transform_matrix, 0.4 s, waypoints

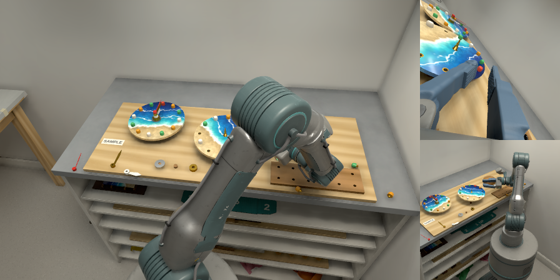R 537 -164 119, 71 69 -13, 67 -63 39, 26. Base. Camera -201 -171 789, 68 19 -71, 21 -98 -5
matrix: -0.185 0.675 0.714 0.537 0.371 -0.625 0.687 -0.164 0.910 0.392 -0.135 0.119; gripper: 0.026
base: 0.000 0.000 0.000

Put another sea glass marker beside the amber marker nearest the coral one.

matrix: -0.629 0.617 0.473 0.528 0.648 0.080 0.757 -0.217 0.430 0.783 -0.450 0.119; gripper: 0.023
